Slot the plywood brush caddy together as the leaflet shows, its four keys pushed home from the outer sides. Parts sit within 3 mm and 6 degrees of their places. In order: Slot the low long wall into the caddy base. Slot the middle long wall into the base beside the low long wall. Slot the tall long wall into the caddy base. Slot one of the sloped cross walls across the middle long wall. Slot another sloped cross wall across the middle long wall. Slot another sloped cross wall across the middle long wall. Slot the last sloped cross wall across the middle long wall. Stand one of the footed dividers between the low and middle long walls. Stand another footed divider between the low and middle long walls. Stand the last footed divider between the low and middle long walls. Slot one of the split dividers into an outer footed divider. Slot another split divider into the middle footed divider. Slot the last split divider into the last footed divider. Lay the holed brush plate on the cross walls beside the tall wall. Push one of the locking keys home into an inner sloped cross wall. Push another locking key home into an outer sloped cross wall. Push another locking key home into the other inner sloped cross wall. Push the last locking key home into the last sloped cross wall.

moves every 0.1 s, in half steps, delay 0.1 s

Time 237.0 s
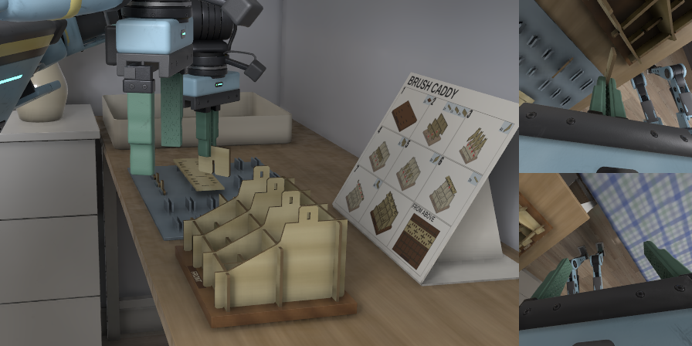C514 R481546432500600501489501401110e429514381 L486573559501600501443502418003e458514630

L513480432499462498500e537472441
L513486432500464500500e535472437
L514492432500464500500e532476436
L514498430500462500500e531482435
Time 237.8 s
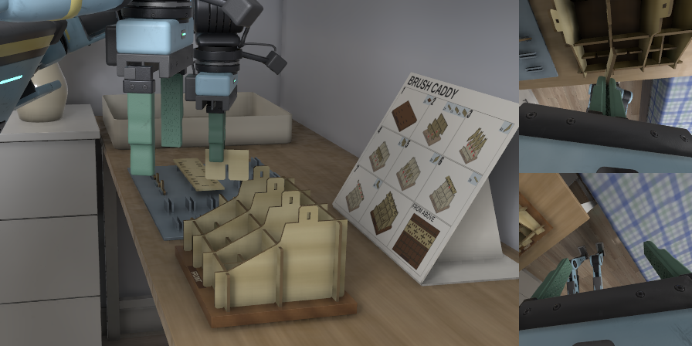C514 R481546432500600501489501401110e429514381 L491569529500600501496501400003e473505603

L509528449498466501500e517502450
L506536466499472498500
L504536485499480498500
L500532496500488500500
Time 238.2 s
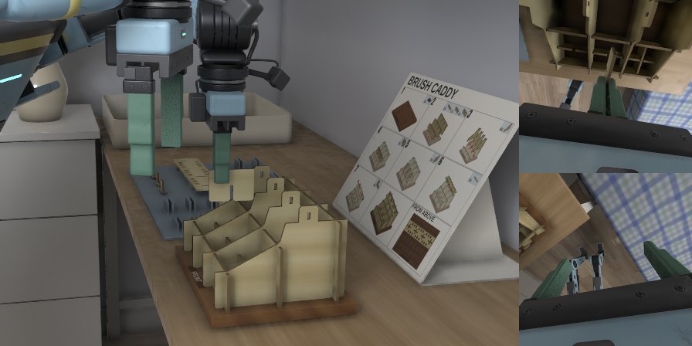C514 R481546432500600501489501401110e429514380 L493576518500600501523501403003e477506590

L500518500500494500500
hold
hold
L500506504497500499500
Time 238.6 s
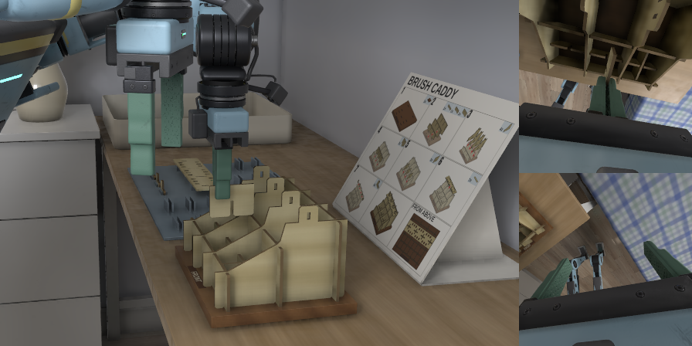C514 R481546432500600501489501401110e429514380 L493579518500600501527501404003e477508590

L501514506496500497500
L501518506497500499500
L501520502
L500528500
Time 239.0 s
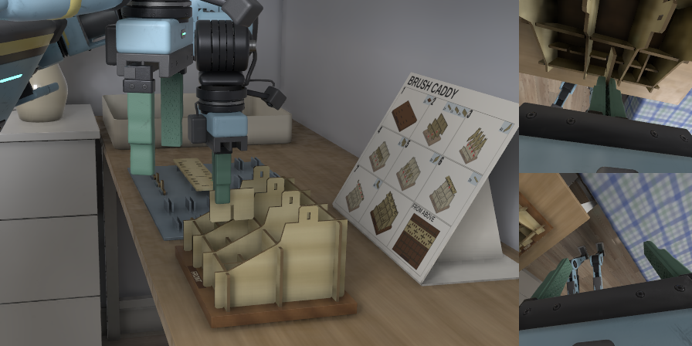C514 R481546432500600501489501401110e429514380 L493582519501600499527499404003e478509592

L500536500
L500542500
L500546500
L500546500e507516490
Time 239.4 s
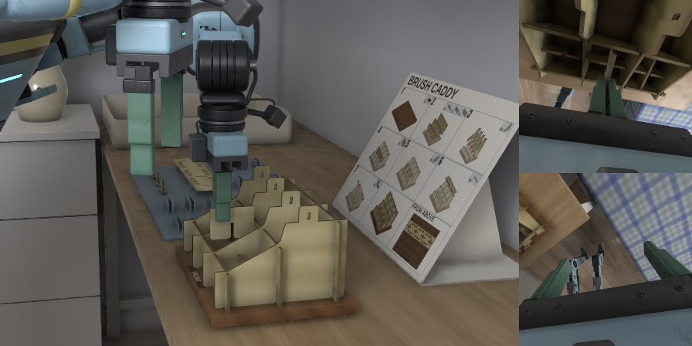C514 R481546432500600501489501401110e429514380 L493589519501600499527499404003e479513591

L500544500
L500542500
L499542498
L502524499
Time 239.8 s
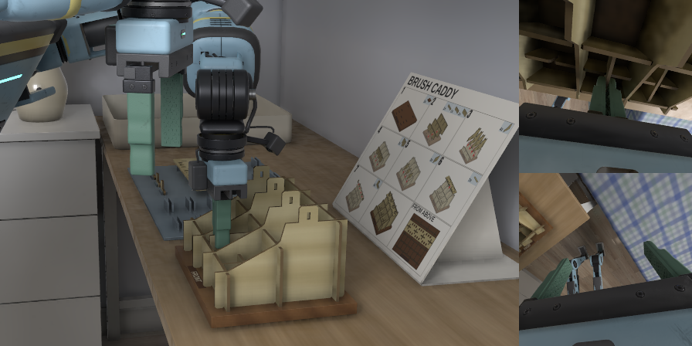C514 R481546432500600501489501401110e429514380 L493599519501600499527499404003e480517590

L500508500
hold
hold
L500504500500500500515
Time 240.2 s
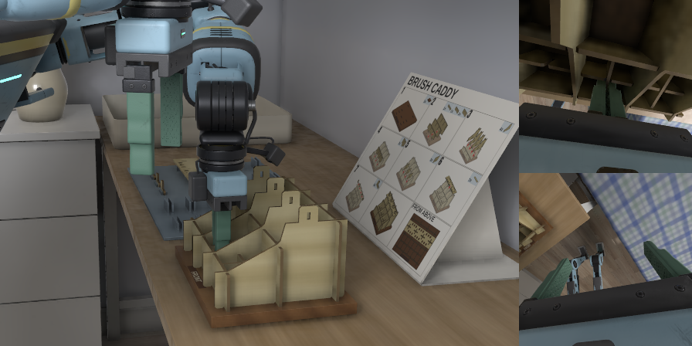C514 R481546432500600501489501401110e429514380 L493602518501600499527499404003e481519589

hold
hold
hold
L501494502
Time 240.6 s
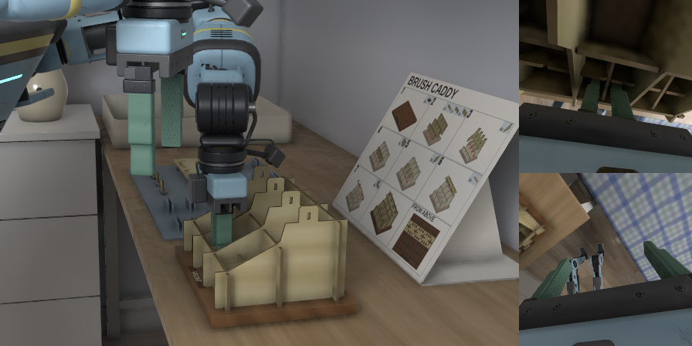C514 R481546432500600501489501401110e429514380 L493602518501600499527499404018e481519589

L501472502
L501448502500502500500
L497436508500516500500
L493438519500532500500e484466527
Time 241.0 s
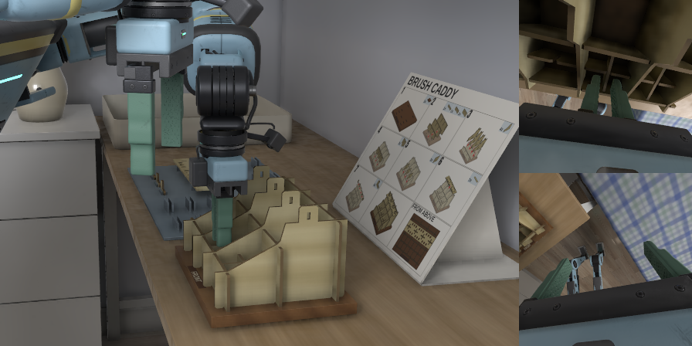C514 R481546432500600501489501401110e429514380 L493595519501600499525499403018e480517590

L485452540500538500500
L481466559500538500500
L480478571500538500500
L480486575501538502500
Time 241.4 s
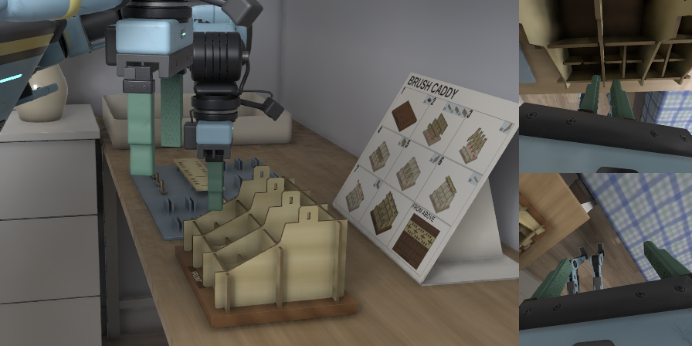C514 R481546432500600501489501401110e429514380 L490585531501600498493499400018e474511605

L484496574501538502500e465502571
L489502576501538502500
L494510578503538501500
L499516578502538499500
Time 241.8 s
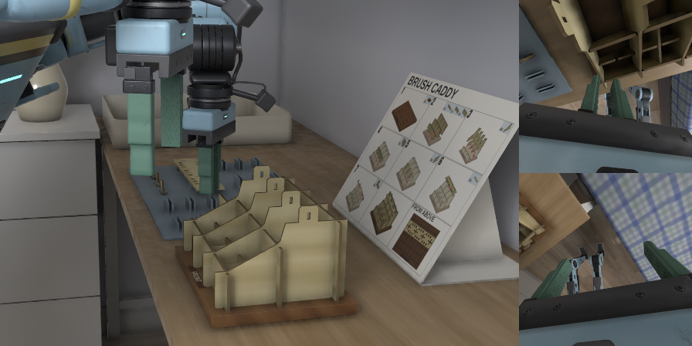C514 R481546432500600501489501401110e429514380 L487584545500600499468499405018e469513617

L501518577500538500500
L502516576501538502500
L504514575501538502500e454518552
L507512576500540500500e450516550
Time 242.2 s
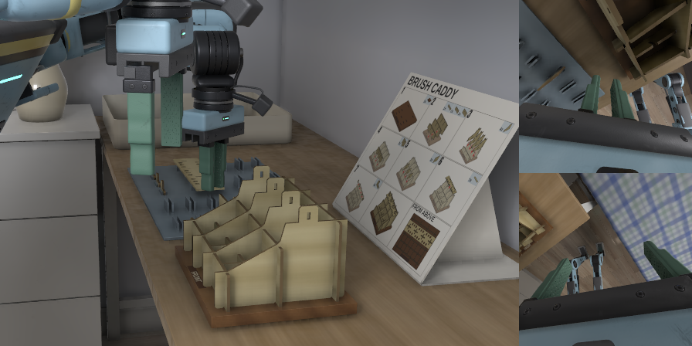C514 R481546432500600501489501401110e429514380 L488588562500600499443499418018e460519631

L508510578502540499500
L506510579502538499500
L505510577500538500500
L504512575501538502500
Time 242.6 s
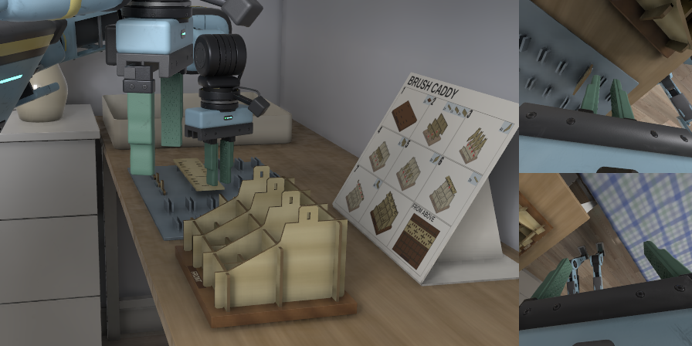C514 R481546432500600501489501401110e429514380 L489590579500600499421500438018e448523641

L503516569503538501500
L503520558502538499500
L502528537500534500500
L500532515500528500500e495504503
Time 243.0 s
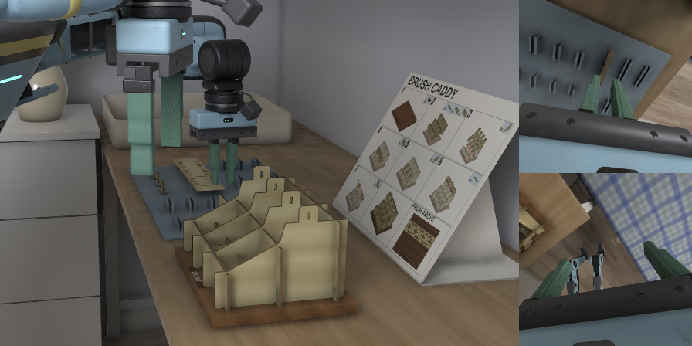C514 R481546432500600501489501401110e429514380 L490594593500600499407500463018e439528648

L500522504500516500500
hold
hold
hold
L499514498
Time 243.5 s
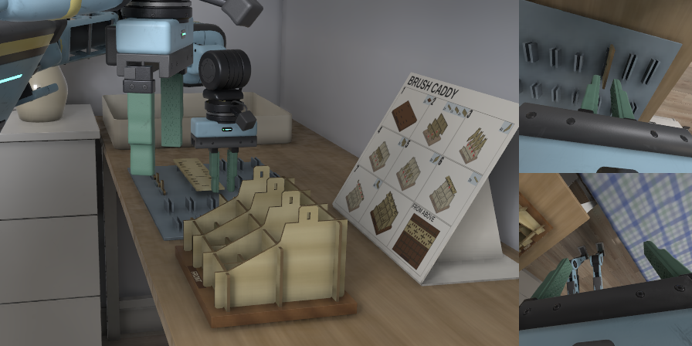C514 R481546432500600501489501401110e429514380 L490598594500600499404500472018e438529648

L499528498501500497500
L498532501
L500528500
L500518500
